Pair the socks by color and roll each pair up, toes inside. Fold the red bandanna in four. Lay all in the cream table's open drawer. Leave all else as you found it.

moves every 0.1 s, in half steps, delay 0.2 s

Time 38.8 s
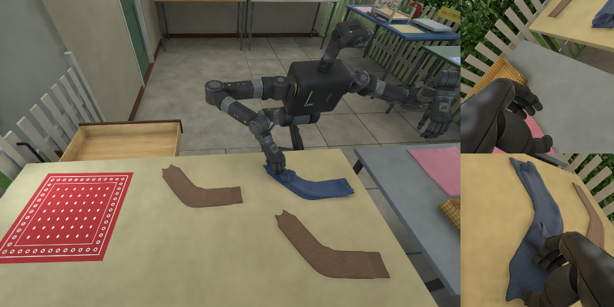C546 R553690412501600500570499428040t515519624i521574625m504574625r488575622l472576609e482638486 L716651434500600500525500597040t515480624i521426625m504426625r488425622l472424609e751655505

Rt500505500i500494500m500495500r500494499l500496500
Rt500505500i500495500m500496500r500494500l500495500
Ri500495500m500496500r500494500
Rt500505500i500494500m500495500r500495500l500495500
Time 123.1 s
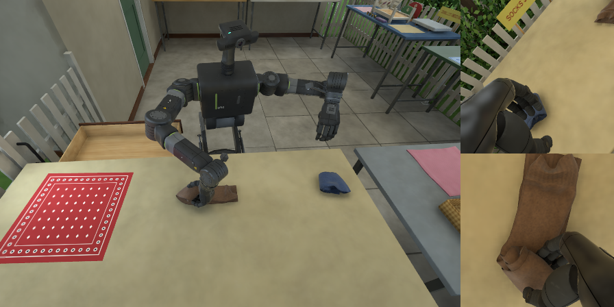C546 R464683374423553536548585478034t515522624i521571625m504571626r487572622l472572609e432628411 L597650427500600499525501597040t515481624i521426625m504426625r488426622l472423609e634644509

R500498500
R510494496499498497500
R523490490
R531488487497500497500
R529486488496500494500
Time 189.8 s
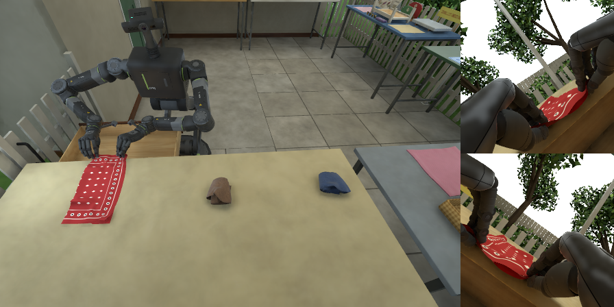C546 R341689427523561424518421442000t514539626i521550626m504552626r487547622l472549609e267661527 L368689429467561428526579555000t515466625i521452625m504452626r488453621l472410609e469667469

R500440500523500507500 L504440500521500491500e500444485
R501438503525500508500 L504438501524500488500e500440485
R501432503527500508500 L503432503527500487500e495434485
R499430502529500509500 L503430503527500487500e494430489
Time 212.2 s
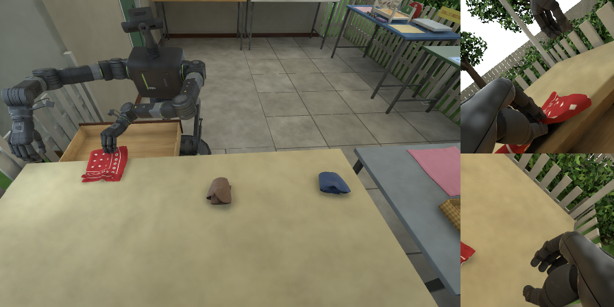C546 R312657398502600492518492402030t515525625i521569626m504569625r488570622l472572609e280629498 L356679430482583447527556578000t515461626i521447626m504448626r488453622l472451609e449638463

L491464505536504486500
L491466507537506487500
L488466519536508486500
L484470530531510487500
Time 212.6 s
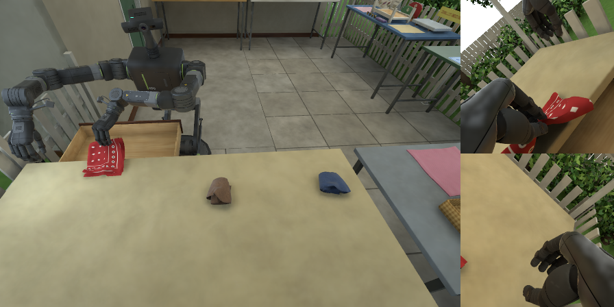C546 R312658398502600492518492402030t515525625i521569626m504569625r488570622l472572609e280629498 L354671432489595471534531589000t515461626i521447626m504448626r488453622l472451609e447630464

L482502529522510489500
L484540519512510496500e480516501
L487566510504508500500
L491574512500508500500
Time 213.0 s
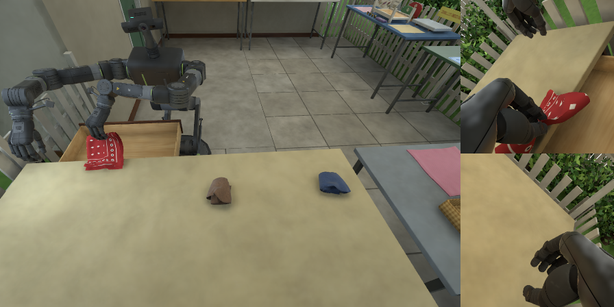C546 R312657398502600492518491402030t515525625i521569626m504569625r488570622l472572609e280629498 L350669438497599490542510590000t515461626i521447626m504448626r488453622l472451609e442629464

L493572523497506503500
L496568537494502504500
L499566547492500503500e495560502
L499564551491500505500e494570504
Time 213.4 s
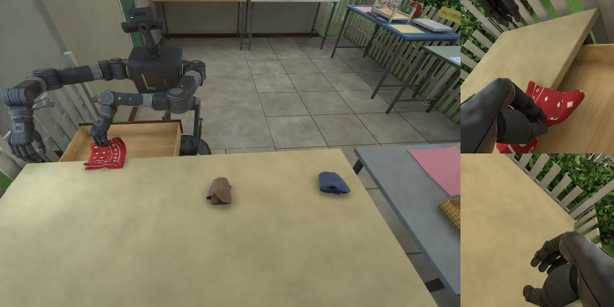C546 R312658398501600492518492402030t515525625i521569626m504569625r488570622l472572609e280629498 L348685441495599491547511588000t515461626i521447626m504448626r488453622l472451609e442638464

L499562551491500505500e494580509
L498558549492500503500e492590514
L499550547492500503500e491592522
L498548549494500504500e493590528
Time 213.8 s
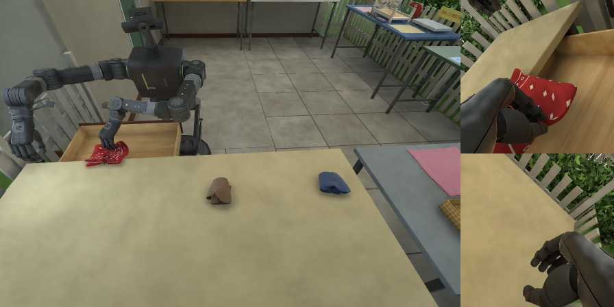C546 R312658398502600492518492402030t515525625i521569626m504569625r488570622l472572609e280629498 L347698451492599485546517587000t515461626i521447626m504448626r488453622l472451609e441654466

L498544549494500504500e493578528
L498544549492500503500e492576531
L499544547492500503500e493580538
L499542545495500502500e496580543
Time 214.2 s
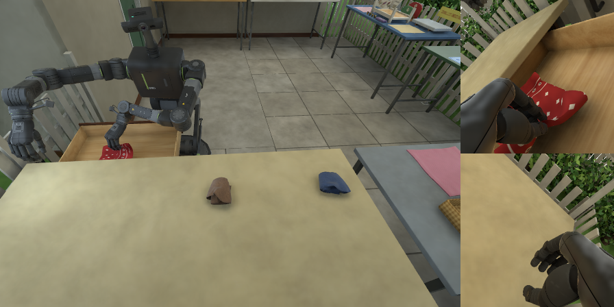C546 R312658398502600492518492402030t515525625i521569626m504569625r488570622l472572609e280629498 L346708461490597480546522586000t515461626i521447626m504448626r488453622l472451609e439672471

L502526529497500501500e496550531
hold
hold
L502498501
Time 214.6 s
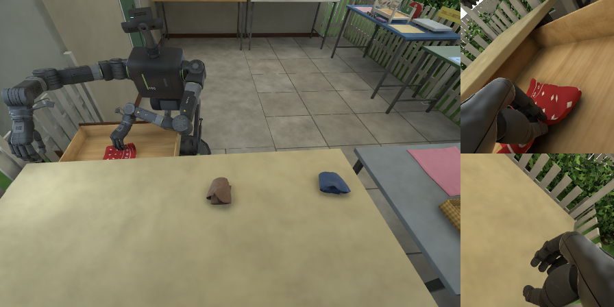C546 R312657398502600492518492402030t515525625i521569626m504569625r488570622l472572609e280629498 L346716468488597477545526585000t515461626i521447626m504448626r488453622l472451609e439682478

hold
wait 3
Lt501492497i500506498m500501499r499498500l500498500
Lt500502499i500495500m500493500r499489501l499490501
Lt500512499i500487499m500485500r499480500l499483501
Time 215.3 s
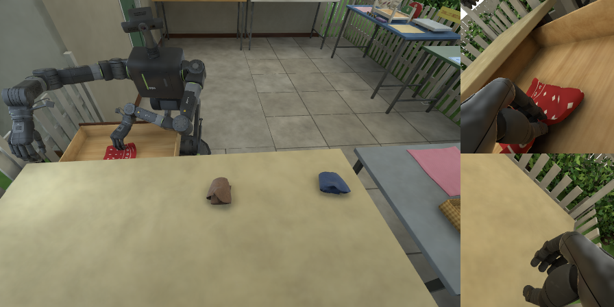C546 R312658398502600492518492402030t515525625i521569626m504569625r488570622l472572609e280629498 L346716468488597477545526585000t515461626i521447626m504448626r488453622l472451609e439682477

Lt500515499i500484499m500485499r500484500l500482500
Lm500489499r501492499l501489499
Lm500495500r501494500l501493499
hold
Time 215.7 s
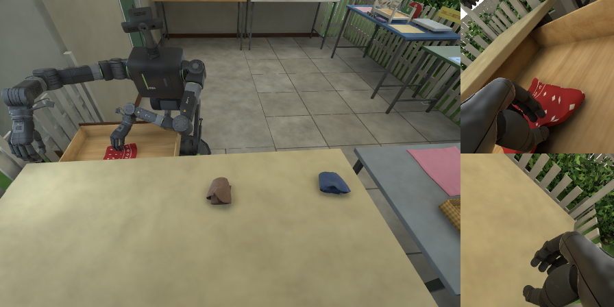C546 R312658398502600492518492402030t515525625i521569626m504569625r488570622l472572609e280629498 L346716468488597477545526585023t515472624i521434625m504434625r487435622l471433610e439682477

hold
L501498509
L501498520e493516512
L499496530e490524520
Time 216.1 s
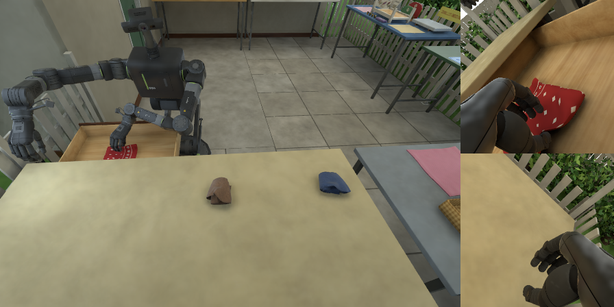C546 R312658398502600492518492402030t515525625i521569626m504569625r488570622l472572609e280629498 L346715468488597477545526585030t515476624i521430625m504430625r488430622l472428609e439682478

L498496532e489524522
L499480525e487510512
L499458514503500499500
L501436503505500498500e481468482
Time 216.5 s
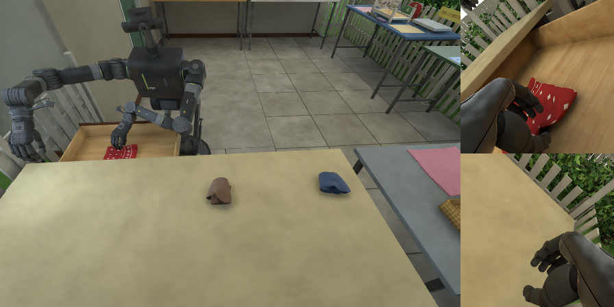C546 R312657398502600492518491402030t515525625i521569626m504569625r488570622l472572609e280629498 L345715473488597477545526585030t515476624i521430625m504430625r488430622l472428609e437687481

L501422496506500496500e479448470
L504414491505498498500e481422460
L507408483505496498500e487398452
L511406477503496497500e496384451
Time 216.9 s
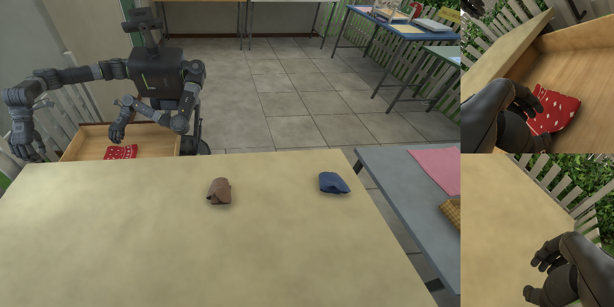C546 R312658398502600492518492402030t515525625i521569626m504569625r488570622l472572609e280629498 L345702474490598480546522586030t515476624i521430625m504430625r488430622l472428609e433676475

L516402472503494497500e502376458
L516402470503492499500e508374469
L514402469503492499500e515370478
L511426478503496499500e513402490
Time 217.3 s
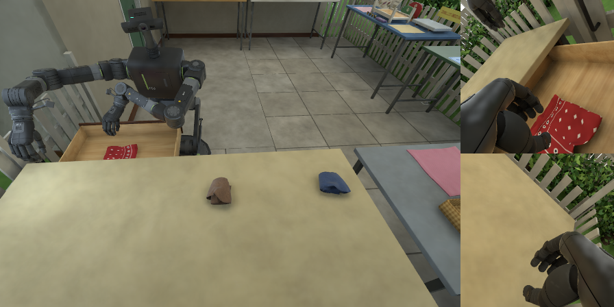C546 R312658398501600492518492402030t515525625i521569626m504569625r488570622l472572609e280629498 L347682468492598482542519588030t515476624i521430625m504430625r488430622l472428609e434651467

L506462491e506454496
hold
hold
hold
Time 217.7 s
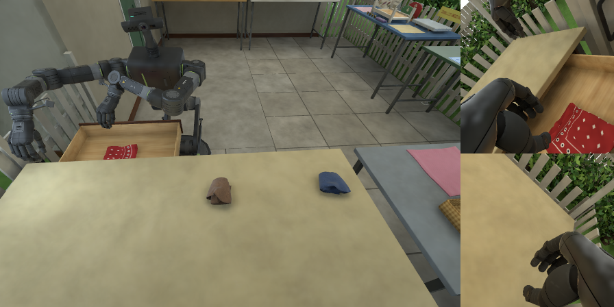C546 R312658398501600492518492402030t515525625i521569626m504569625r488570622l472572609e280629498 L349671465493598484540517590030t515476624i521430625m504430625r488430622l472428609e435638465

R516496508499490502500t500498500i500502500m500502500r500502500l500502500 L544494487497508497500t500503500i500497500m500497500r500497500l500496500e551472490
R530498512499480504500t500492500i500508500m500508500r500508500l500508500 L586492472496518494500t500509500i500491500m500491500r500491500l500491500e605466484
R540498514499476504500t500487500i500513500m500513500r500513500l500512500 L610488462497522492500t500514500i500486500m500486500r500488500l501488500e632480488
R540500514499476504500t500483500i500516500m500516500r500514500l500516500 L609492464498522493500t500517500i500484500m500484500r500483500l501488500
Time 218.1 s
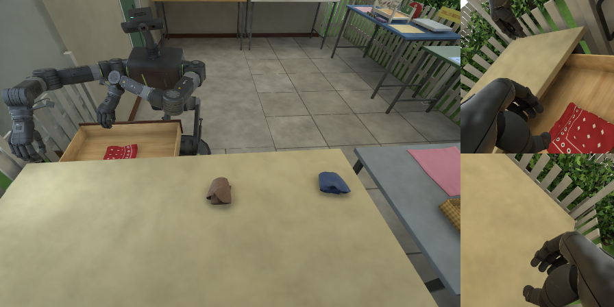C546 R314658399501600491525491404035t515522625i521572626m504572625r488573622l472575609e280629498 L357670461494598482546518587037t515479624i521427626m504427626r488426622l472424610e446634463

R535500514499474504500t500482500i500517500m500517500r500517500l500515498 L605490464498522493500t500518500i500483500m500483500r500483500l501488498e626516507
R531500514500474504500t500482500i500517500m500517500r500518500l500514496 L602490465497522492500t500518500i500484500m500483500r500482499l500484495
R533498515500474504500t500482499i500516499m500518500r500518500l500512494 L603490463497522492500t500517499i500484499m500483500r500483499
R537498515499476504500t500488498i500511498m500513499r500510500l500510495 L605488464497522492500l499489495
